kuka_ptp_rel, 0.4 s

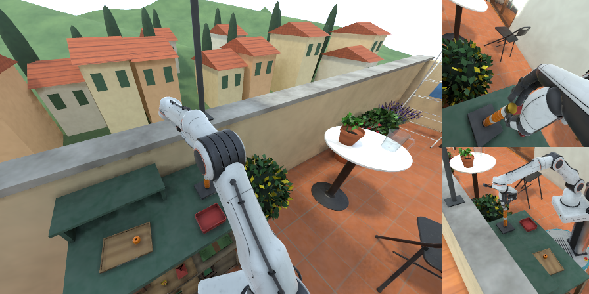R joints -19 41 62 -73 135 92, 639 98 1003, 0 -1 -100, -55 -83 0, 29, tips 22 41 177, 34 91 179, 8 92 178, -14 57 93, -30 55 84. Torso joints 488. Base. Camera 27 141 1566, 77 -16 -62, -20 -98 0

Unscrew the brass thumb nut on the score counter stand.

PTP_REL {A1 2.28, A2 5.06, A3 -8.54, A4 -6.00, A5 15.87, A6 -1.27}
GRIP(4.7)
SET_thumb({thumb_x 1.4, thumb_y 11.0, thumb_z -4.1})
SET_index({index_x -0.9, index_y -4.1, index_z -2.4})
SET_middle({middle_x 0.0, middle_y -3.1, middle_z -2.6})
SET_ring({ring_x 0.1, ring_y 0.8, ring_z -2.8})
SET_little({little_x 0.3, little_y 1.0, little_z -3.6})
